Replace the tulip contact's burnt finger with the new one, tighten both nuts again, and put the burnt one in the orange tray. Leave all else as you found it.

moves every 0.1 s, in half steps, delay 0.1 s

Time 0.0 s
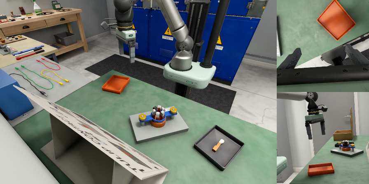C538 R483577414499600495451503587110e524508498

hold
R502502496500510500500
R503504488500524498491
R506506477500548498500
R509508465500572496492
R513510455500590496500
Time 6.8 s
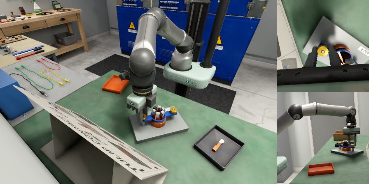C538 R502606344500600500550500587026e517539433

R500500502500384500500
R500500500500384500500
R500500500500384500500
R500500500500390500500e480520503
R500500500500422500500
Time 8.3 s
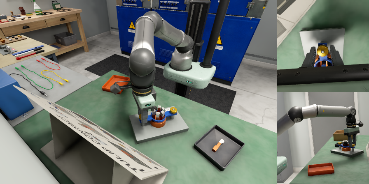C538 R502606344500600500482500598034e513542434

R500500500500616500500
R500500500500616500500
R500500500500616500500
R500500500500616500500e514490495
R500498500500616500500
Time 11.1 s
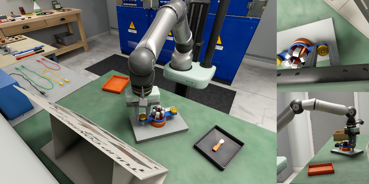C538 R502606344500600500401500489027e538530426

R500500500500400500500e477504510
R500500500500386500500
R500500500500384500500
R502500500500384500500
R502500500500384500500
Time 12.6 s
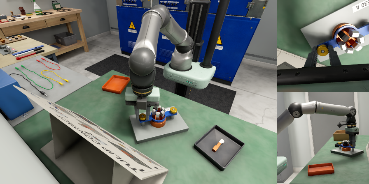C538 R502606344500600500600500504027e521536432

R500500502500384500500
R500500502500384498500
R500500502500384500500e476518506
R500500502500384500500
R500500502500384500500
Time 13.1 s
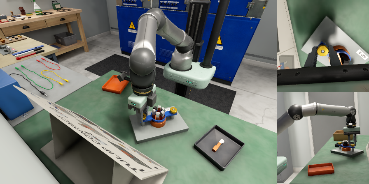C538 R502606344500600500540500592027e516540434

R500500500500384500500
R500500500500384500500
R500500500500390500500e482520501
R500500500500420500500
R500500500500456500510
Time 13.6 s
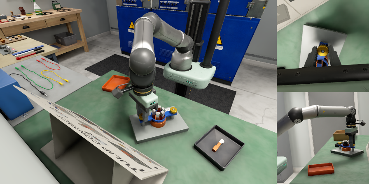C538 R502606344500600500436500577027e512544435

R500500500500480500507
hold
hold
R500500500500510500500
R500500500500550500500
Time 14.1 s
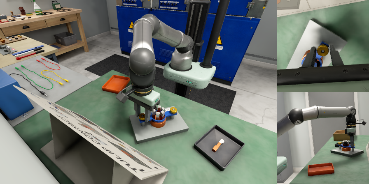C538 R502606344500600500422500562034e511545435

R500500500502594500500
R500500500502612500500e514486495
R500500500500616500500
R500500500500616500500
R500500500500616500500
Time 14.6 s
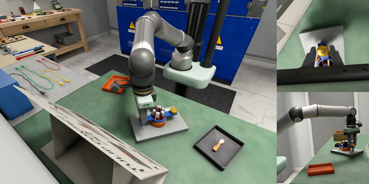C538 R502606344500600500493500600034e514542434

R500500500500616500500e516488497
R500498500500616500500
R500500500500616500500
R502498500500616500500
R500500500502616500500e516492493
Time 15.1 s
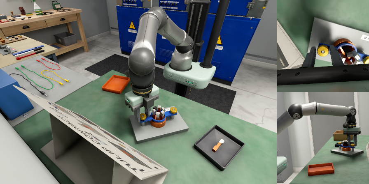C538 R502606344500600500587500550034e519537433

R500500500502614500500
R500502500500616500500
R502500500500616500500
R500500500500616500500
R500498500500616502500
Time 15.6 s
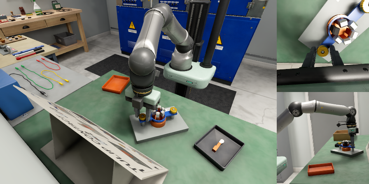C538 R502606344500600500582500443034e525534431

R500500500500614500500e516494495
R500500500500616500500
R498500500500616500500
R502498500500616500500
R500500500500616500500
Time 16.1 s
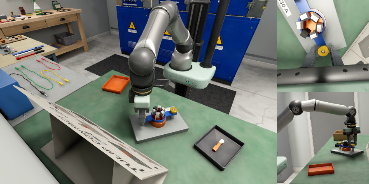C538 R502606344500600500485500401034e531532429

R500500500500616500500
R500500500500616500500e516496493
R500500500500608500500
R500500500500578500500
R500500500500544500466
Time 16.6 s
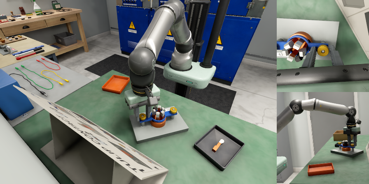C538 R502606344500600500405500469034e536530426

R498500500500520500500
hold
hold
hold
hold
R500500500500450500500
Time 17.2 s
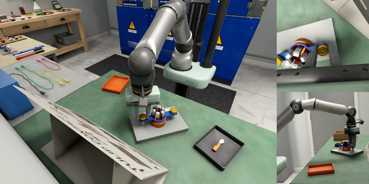C538 R502606344500600500401500489027e537530426

R500500500500400500500
R500500500500386500500
R500500500500384500500e475506510
R500500500500384500500
R500500500500384500500
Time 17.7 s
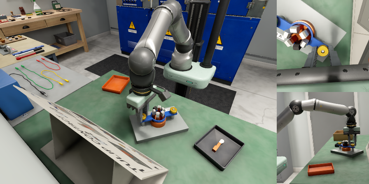C538 R502606344500600500450500413027e533531428

R500500500500384500500
R500500500500384500500
R500500500500384500500e475508510
R500500500500384500500
R500500500500384500500
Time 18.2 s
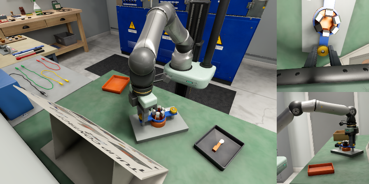C538 R502606344500600500556500417027e527533430

R500500500500384500500
R500500500500384500500
R500500500500384500500e476514508
R500500500500384498500
R500500500500384500500
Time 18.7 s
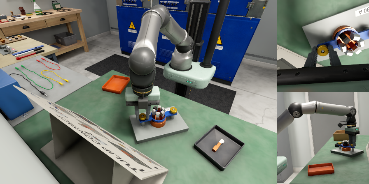C538 R502606344500600500599500515027e521536432

R500500500500384500500
R500500500500384500500
R500500500500384500500e478518506
R500500500500384500500
R500500500500384500500
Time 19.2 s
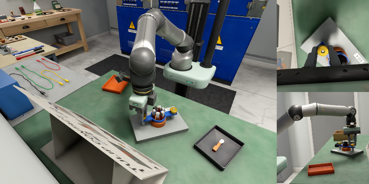C538 R502606344500600500529500596027e516540433

R500500500500384500500
R500500500500384500500e482520503
R500500500500390500500
R500500500500422500500
R500500500500456500510
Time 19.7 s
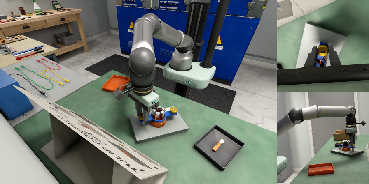C538 R502605344500600500431500572027e512544434

R500500500500480500507
hold
hold
R500500500500510500500
R500500500500550500500
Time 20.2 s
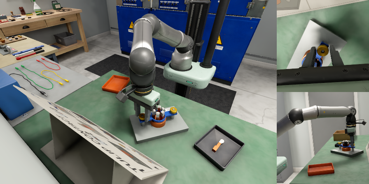C538 R502605344500600500422500563034e511545434

R500500500500594500500e510490497
R500500500500612500500
R500502500500616500500
R502500500500616500500
R500500502500616500500e514486497
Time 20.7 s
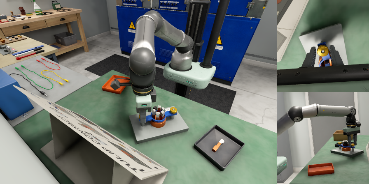C538 R502606344500600500504500600034e514542434

R500500500500616500500
R500500500500616500500
R500498500500616500500
R500498500500616500500
R500500500500616500500e514490495
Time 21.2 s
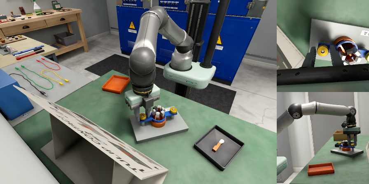C538 R502605344500600500592500539034e519537433

R502500500500614500500
R500500500500616498500
R500500500500616500500
R500500500500616500500
R502500500500616500500
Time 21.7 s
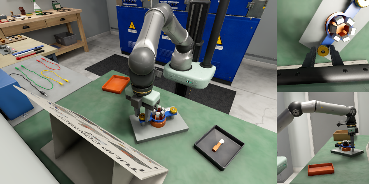C538 R502606344500600500576500435034e525534431

R500500500500616500500e516494493
R498500500500616500500
R498500500500616500500
R500500500500616500500
R502500500500616500500
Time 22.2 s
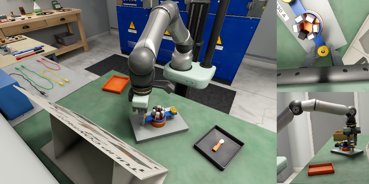C538 R502606344500600500474500404034e530532429

R500500500500614500500
R500500500500614500500e518496493
R500500500500610500500
R500500500500580500500
R500500500500544500466
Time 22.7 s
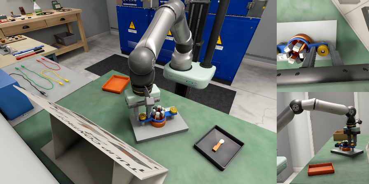C538 R502606344500600500403500476034e536530426

R500500500500518500500
hold
hold
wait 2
R500500500500450500500
R500500500500400500500
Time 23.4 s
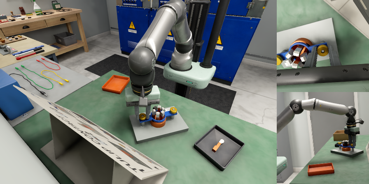C538 R502606344500600500401500483027e537530426

R500500500500386500500e475504510
R500500500500386500500
R500500500500384500500
R500500500500384500500
R500500500500384500500
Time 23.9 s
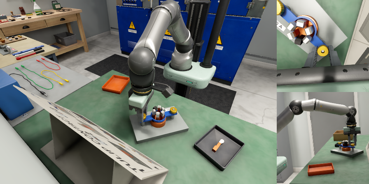C538 R502605344500600500471500404027e532531428

R500500500500384500500e475510510
R500500500500384500500
R500500500500384500500
R500500502500384500500
R500500502500384500500
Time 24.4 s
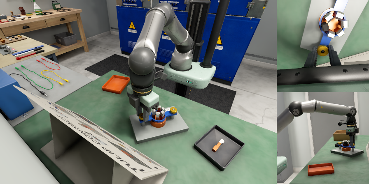C538 R502605344500600500574500432027e526534430

R500500502500384500500
R500500502500384498500e475514508
R500500502500386498500
R500500502500386500500
R500500502500384500500
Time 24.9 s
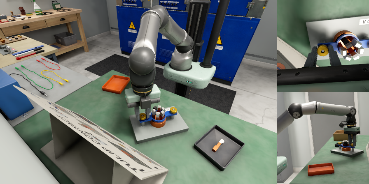C538 R502605344500600500593500536027e520536432

R500500502500384500500e478516506
R500500502500384500500
R500500502500384500500
R500500502500384500500
R500500500502384500500e482522501
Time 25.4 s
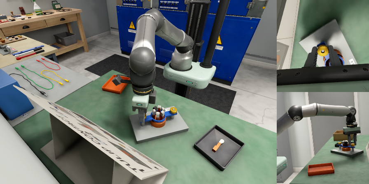C538 R502605344500600500508500600027e515540434

R500500500502384500500
R500500500500390500500
R500500500500420500500
R500500500500456500510
R500500500500482500507
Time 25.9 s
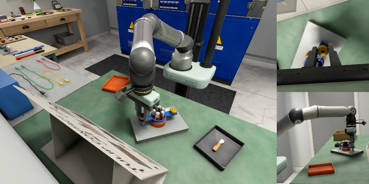C538 R502605344500600500425500566027e511544434

hold
hold
R500500500500508500500
R500500500500550500500
R500500500500594500500e508490499
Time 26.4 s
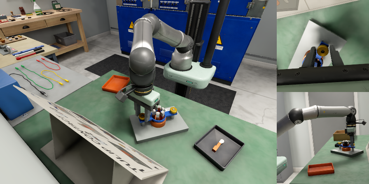C538 R502605344500600500427500569034e511545434

R500500500500612500500
R500502500500616500500
R502500500500616500500
R500498502500616500500e514488497
R500500500500616500500
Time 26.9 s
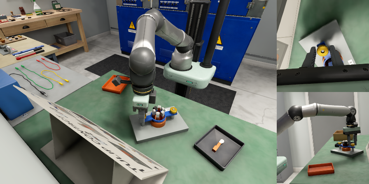C538 R502605344500600500526500596034e515540434

R500500500500616500500
R500498500500616500500
R500498500500616500500
R500500500500614500500
R500500500500614500500e514490495
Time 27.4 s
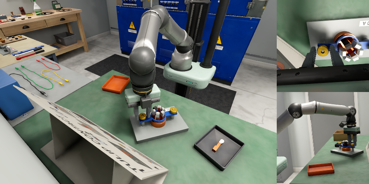C538 R502605344500600500598500518034e520536432

R500500500500616500500
R500502500500616500500
R502500500500616500500
R500500500500616500500
R500500500500616500500
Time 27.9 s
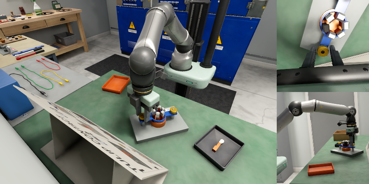C538 R502605344500600500559500419034e526533430

R500498500500616500500e514494495
R500500500500616500500
R498502500500612500500
R502500500500590500500
R500498500500564500466
